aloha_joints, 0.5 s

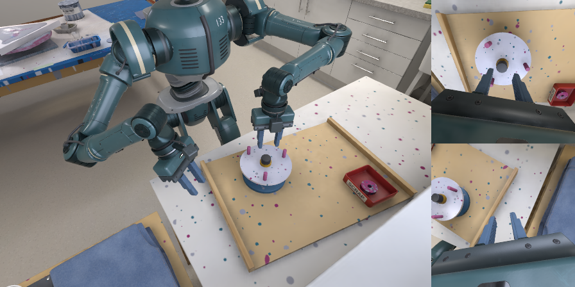R joints 36 48 -23 121 -116 98 11, 454 -236 197, 35 24 -91, 54 -84 -1, 31. L joints 86 24 -89 104 -95 87 -125, 422 32 166, 4 -6 -100, 42 91 -4, 42. Torso joints 395. Base. Camera 809 -357 722, -62 33 -72, 52 85 -6
[1.506, 0.416, -1.548, 1.808, -1.656, 1.516, -2.181, 0.38, 0.626, 0.842, -0.394, 2.108, -2.029, 1.715, 0.195, 0.28, 0.395, 0.000, 0.000, 0.000]

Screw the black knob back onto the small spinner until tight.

[1.497, 0.600, -1.472, 2.050, -1.742, 1.411, -1.840, 0.38, 0.627, 0.842, -0.394, 2.109, -2.029, 1.715, 0.195, 0.28, 0.395, 0.000, 0.000, 0.000]
